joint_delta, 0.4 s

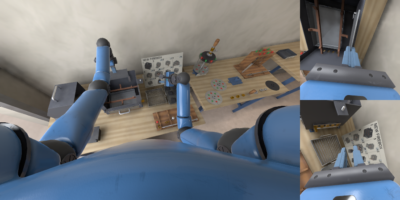R joints 0 10 115 25 -85 89, 592 -121 309, 59 42 -69, 77 -2 64, 23. L joints 3 55 47 0 -103 -84, 716 251 295, 0 0 -100, 99 17 0, 3. Torso joints 718. Base. Camera 96 -4 905, 48 -3 -88, -6 -100 0

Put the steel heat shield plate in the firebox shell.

R500499502500500500500 L499471489499551501497 B500500500
